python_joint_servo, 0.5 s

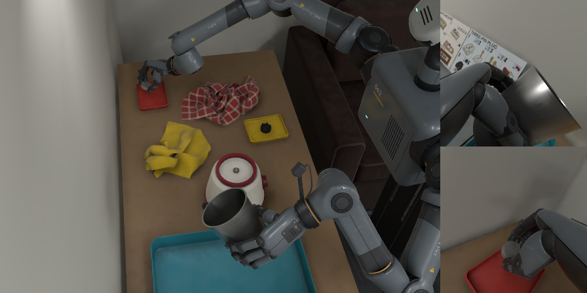R joints 88 73 -119 64 -121 33 -65, 699 -535 54, 44 2 -90, 40 -90 18, 26, tips 17 26 123, 26 70 125, 6 67 124, -14 43 56. L joints 26 39 -5 133 19 -94 101, 589 244 310, 61 -49 -62, -62 -78 1, 90, tips 16 24 117, 27 -83 125, 6 -82 126, -16 -83 122. Torso joints 590. Camera 769 745 1241, -16 -62 -77, -97 24 1
right.servo_j([1.538, 1.268, -2.075, 1.120, -2.109, 0.580, -1.127])
right.gripper.move(0.026)
right.move_thumb(0.017, 0.026, 0.123)
right.move_index(0.026, 0.070, 0.125)
right.move_middle(0.006, 0.067, 0.124)
right.move_ring(-0.014, 0.043, 0.056)
left.servo_j([0.446, 0.678, -0.085, 2.320, 0.329, -1.643, 1.758])
left.gripper.move(0.090)
left.move_thumb(0.016, 0.024, 0.117)
left.move_index(0.027, -0.083, 0.125)
left.move_middle(0.006, -0.082, 0.126)
left.move_ring(-0.016, -0.083, 0.122)
torso.move(0.590)

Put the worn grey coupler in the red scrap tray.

right.servo_j([1.520, 1.256, -2.074, 1.117, -2.137, 0.574, -1.092])
right.gripper.move(0.011)
right.move_thumb(0.020, 0.044, 0.118)
right.move_index(0.025, 0.057, 0.122)
right.move_middle(0.006, 0.061, 0.122)
right.move_ring(-0.013, 0.042, 0.056)
left.servo_j([0.447, 0.678, -0.082, 2.322, 0.331, -1.645, 1.759])
left.gripper.move(0.076)
left.move_thumb(0.016, 0.001, 0.125)
left.move_index(0.025, -0.057, 0.120)
left.move_middle(0.006, -0.066, 0.122)
left.move_ring(-0.017, -0.077, 0.121)
